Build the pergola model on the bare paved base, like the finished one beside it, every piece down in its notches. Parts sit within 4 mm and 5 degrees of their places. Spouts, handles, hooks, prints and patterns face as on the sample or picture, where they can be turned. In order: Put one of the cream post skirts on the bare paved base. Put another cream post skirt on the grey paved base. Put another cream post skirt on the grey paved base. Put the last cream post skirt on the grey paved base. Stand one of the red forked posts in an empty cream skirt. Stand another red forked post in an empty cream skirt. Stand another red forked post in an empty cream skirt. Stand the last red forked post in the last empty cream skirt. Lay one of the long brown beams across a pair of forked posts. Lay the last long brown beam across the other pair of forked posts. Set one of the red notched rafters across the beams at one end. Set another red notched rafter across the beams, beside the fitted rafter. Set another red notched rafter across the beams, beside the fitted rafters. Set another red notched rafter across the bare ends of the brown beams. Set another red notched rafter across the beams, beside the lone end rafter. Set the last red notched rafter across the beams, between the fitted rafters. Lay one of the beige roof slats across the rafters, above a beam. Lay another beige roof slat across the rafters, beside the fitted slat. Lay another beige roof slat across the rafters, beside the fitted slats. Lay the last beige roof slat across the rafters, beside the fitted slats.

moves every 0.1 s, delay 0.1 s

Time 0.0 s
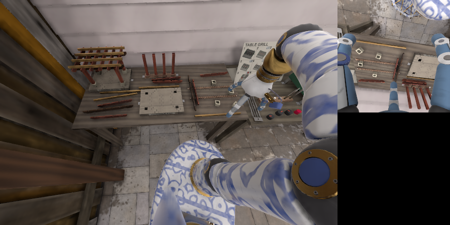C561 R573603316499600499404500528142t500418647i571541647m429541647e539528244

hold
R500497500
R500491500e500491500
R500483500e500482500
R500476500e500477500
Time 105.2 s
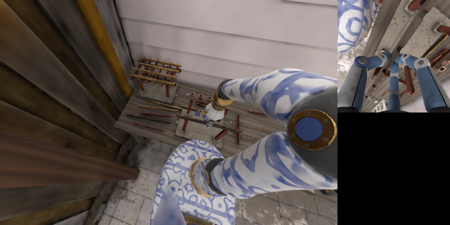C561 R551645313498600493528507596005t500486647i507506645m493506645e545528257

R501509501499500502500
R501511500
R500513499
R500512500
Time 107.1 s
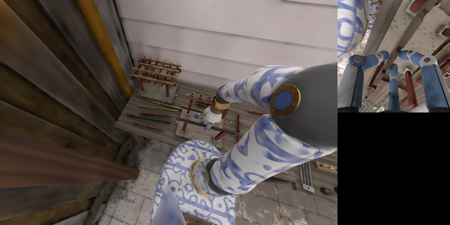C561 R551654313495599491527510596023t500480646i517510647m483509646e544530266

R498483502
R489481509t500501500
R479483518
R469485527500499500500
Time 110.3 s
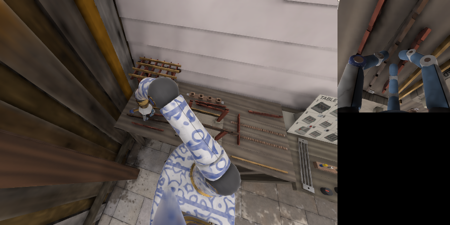C561 R459692347501600500519500598025t500480646i518510646m482510646e494571303

R503513500
R501516500
R500514500
R500511500
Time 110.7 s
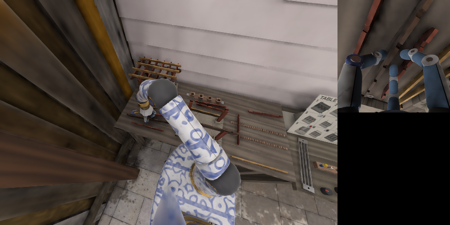C561 R460698346501600499519500598030t500477646i520512647m480511646e493574304

hold
R500501500
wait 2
Rt500504500i496498500m504498500
hold
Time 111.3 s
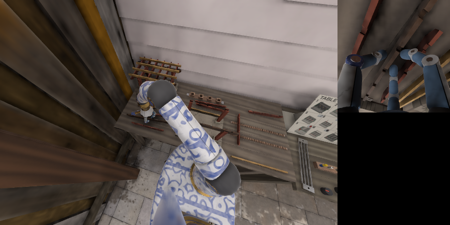C561 R460700346501600499519500598030t500477646i520512647m480511646e492576305

Rt500504500i496497500m504498500
Rt500504500i496497500m504498500
Rt500504500i496497500m504498500
Rt500504500i496498500m504498500
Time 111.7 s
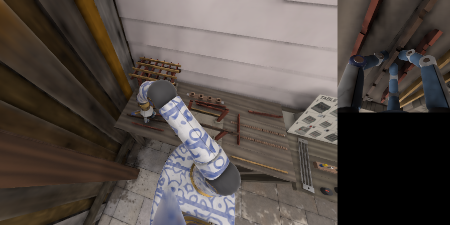C561 R460700346501600500519500598021t500481646i516509647m484509646e492576305

Rt500504500i495498500m504498500
Rt500504500i495498500m504498500
Rt500499500i495497500m504497500
Rt500499500i500499500m505497500
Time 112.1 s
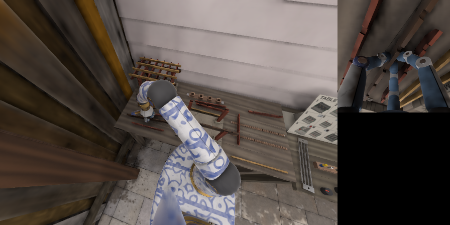C561 R460700346501600500519500598011t500486647i511507647m489507647e492576305

Ri501500499m505496499
Rm505496499
Rt500504499i495497498m503498498
Rt500507497i491494496m506496496
